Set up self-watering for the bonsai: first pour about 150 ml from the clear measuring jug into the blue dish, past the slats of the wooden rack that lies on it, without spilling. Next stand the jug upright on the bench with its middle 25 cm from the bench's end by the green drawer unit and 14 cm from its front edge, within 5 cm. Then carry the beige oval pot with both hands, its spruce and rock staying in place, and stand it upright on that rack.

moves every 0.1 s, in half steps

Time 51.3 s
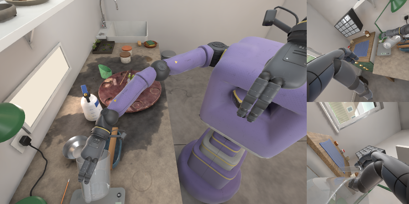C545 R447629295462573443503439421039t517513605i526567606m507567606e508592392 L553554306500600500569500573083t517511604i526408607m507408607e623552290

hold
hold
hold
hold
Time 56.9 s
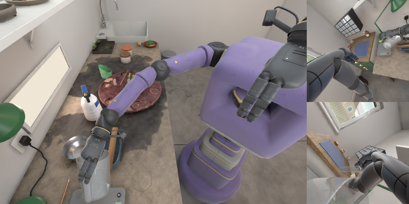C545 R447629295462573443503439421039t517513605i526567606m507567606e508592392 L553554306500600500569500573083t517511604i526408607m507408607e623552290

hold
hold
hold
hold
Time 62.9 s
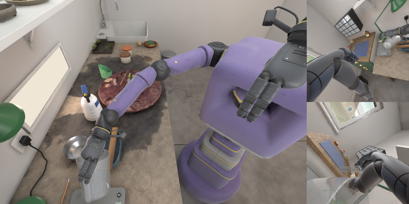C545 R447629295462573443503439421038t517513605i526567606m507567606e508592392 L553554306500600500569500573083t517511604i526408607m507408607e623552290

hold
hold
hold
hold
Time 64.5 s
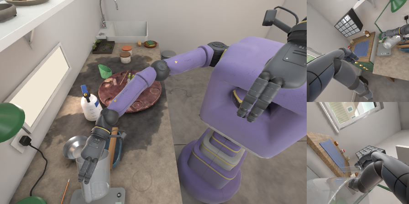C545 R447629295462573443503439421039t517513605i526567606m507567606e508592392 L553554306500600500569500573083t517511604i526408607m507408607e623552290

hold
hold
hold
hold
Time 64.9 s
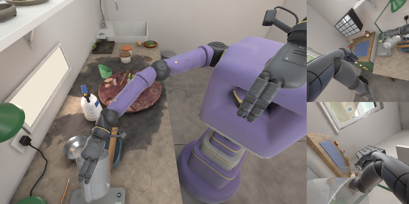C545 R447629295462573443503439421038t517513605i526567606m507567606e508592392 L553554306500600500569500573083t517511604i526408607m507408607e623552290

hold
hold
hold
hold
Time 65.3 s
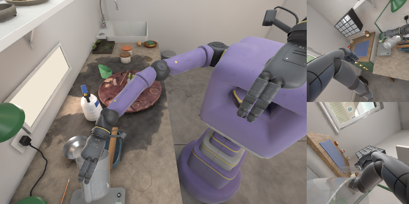C545 R447629295462573443503439421039t517513605i526567606m507567606e508592392 L553554306500600500569500573083t517511604i526408607m507408607e623552290

hold
hold
hold
hold
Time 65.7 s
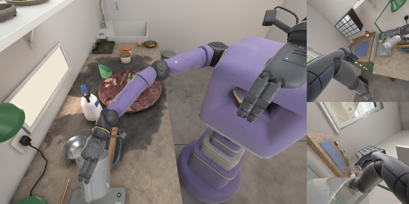C545 R447629295462573443503439421038t517513605i526567606m507567606e508592392 L553554306500600500569500573083t517511604i526408607m507408607e623552290

hold
hold
hold
hold
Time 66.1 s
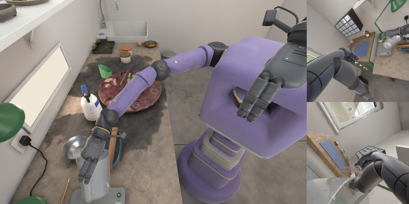C545 R447629295462573443503439421039t517513605i526567606m507567606e508592392 L553554306500600500569500573083t517511604i526408607m507408607e623552290

hold
hold
hold
hold
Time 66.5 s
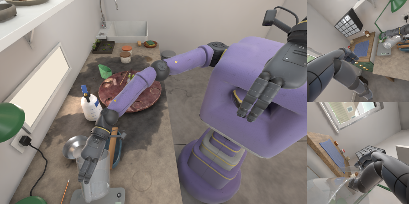C545 R447629295462573443503439421038t517513605i526567606m507567606e508592392 L553554306500600500569500573083t517511604i526408607m507408607e623552290

hold
hold
hold
hold
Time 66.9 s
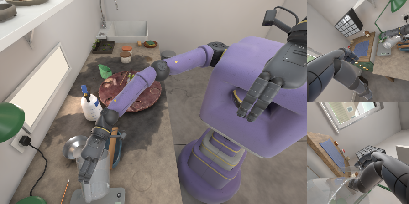C545 R447629295462573443503439421038t517513605i526567606m507567606e508592392 L553554306500600500569500573083t517511604i526408607m507408607e623552290

hold
hold
hold
hold
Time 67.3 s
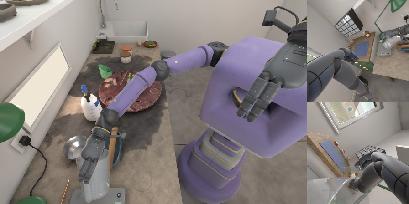C545 R447629295462573443503439421039t517513605i526567606m507567606e508592392 L553554306500600500569500573083t517511604i526408607m507408607e623552290

hold
hold
hold
hold
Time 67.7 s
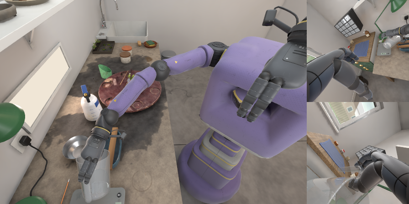C545 R447629295462573443503439421038t517513605i526567606m507567606e508592392 L553554306500600500569500573083t517511604i526408607m507408607e623552290

hold
hold
hold
hold
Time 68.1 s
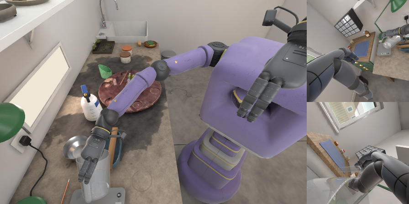C545 R447629295462573443503439421038t517513605i526567606m507567606e508592392 L553554306500600500569500573083t517511604i526408607m507408607e623552290

hold
hold
hold
hold
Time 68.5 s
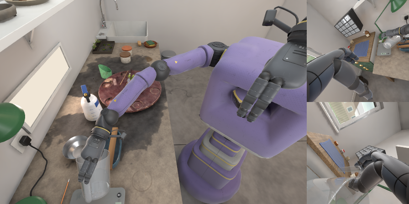C545 R447629295462573443503439421038t517513605i526567606m507567606e508592392 L553554306500600500569500573083t517511604i526408607m507408607e623552290

hold
hold
hold
hold
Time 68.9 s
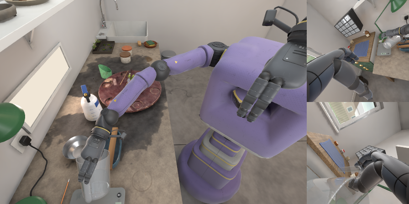C545 R447629295462573443503439421038t517513605i526567606m507567606e508592392 L553554306500600500569500573083t517511604i526408607m507408607e623552290

hold
hold
hold
hold
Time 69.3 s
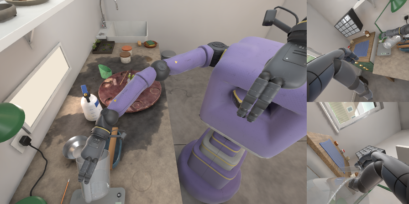C545 R447629295462573443503439421038t517513605i526567606m507567606e508592392 L553554306500600500569500573083t517511604i526408607m507408607e623552290

hold
hold
hold
hold
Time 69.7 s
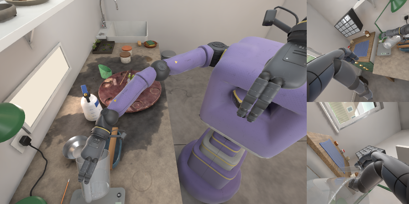C545 R447629295462573443503439421038t517513605i526567606m507567606e508592392 L553554306500600500569500573083t517511604i526408607m507408607e623552290

hold
hold
hold
hold
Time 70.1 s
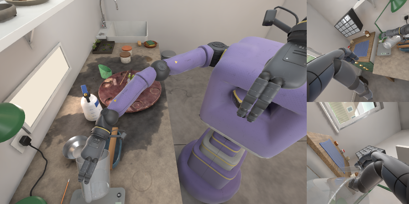C545 R447629295462573443503439421038t517513605i526567606m507567606e508592392 L553554306500600500569500573083t517511604i526408607m507408607e623552290

hold
hold
hold
hold
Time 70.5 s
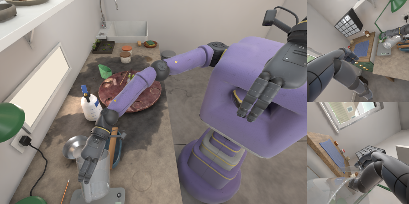C545 R447629295462573443503439421038t517513605i526567606m507567606e508592392 L553554306500600500569500573083t517511604i526408607m507408607e623552290

hold
hold
hold
hold
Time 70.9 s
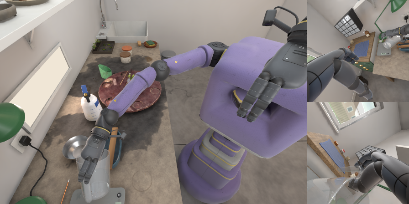C545 R447629295462573443503439421038t517513605i526567606m507567606e508592392 L553554306500600500569500573083t517511604i526408607m507408607e623552290

hold
hold
hold
hold
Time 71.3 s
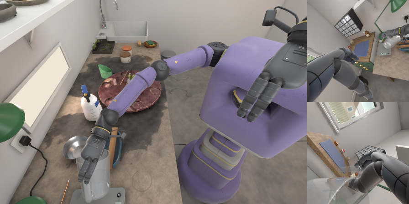C545 R447629295462573443503439421038t517513605i526567606m507567606e508592392 L553554306500600500569500573083t517511604i526408607m507408607e623552290

hold
hold
R525496501503498500500
R548500499507496499500
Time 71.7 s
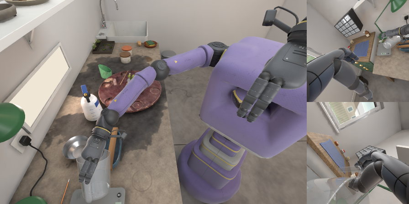C545 R448630295462573443504440420038t517513605i526567606m507567606e508591393 L553554306500600500569500573083t517511604i526408607m507408607e623552290

R565500500508494500500
R575500499508494500500
R577502497510494499500
R577504497510492499500
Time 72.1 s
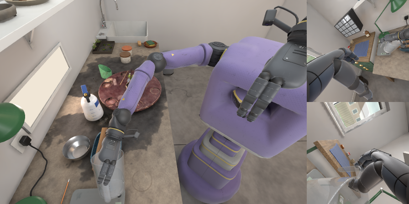C545 R463631295465577446507445417038t517513605i526567606m507567606e505587402 L553554306500600500569500573083t517511604i526408607m507408607e623552290

R575504496511490500500
R575506496513488502500
R570506496515484505500
R561508498517482506500
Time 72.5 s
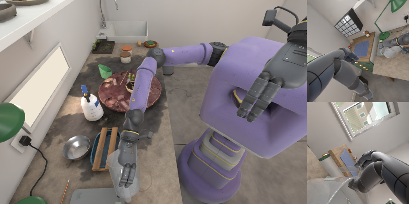C545 R478633294468581451516453413038t517513605i526567606m507567606e505582403 L553554306500600500569500573083t517511604i526408607m507408607e623552290

R548506499515482508500
R540508499515482508500
R535506500517482506500
R534506501518480508500
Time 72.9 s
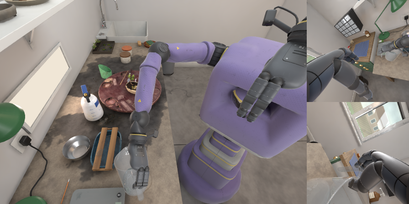C545 R487636294470585456530465411039t517513605i526567606m507567606e508573397 L553554306500600500569500573083t517511604i526408607m507408607e623552290

R533506500517480509500
R534506499515482508500
R535506500515482508500
R534506501517480509500
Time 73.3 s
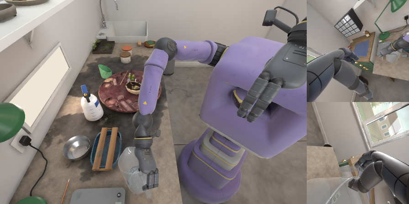C545 R493639294471588462545477414039t518513605i526567606m507567606e513567390 L553554306500600500569500573083t517511604i526408607m507408607e623552290

R533508500517480509500
R533508500517482509500
R533508500517482509500
R534506501517482509500
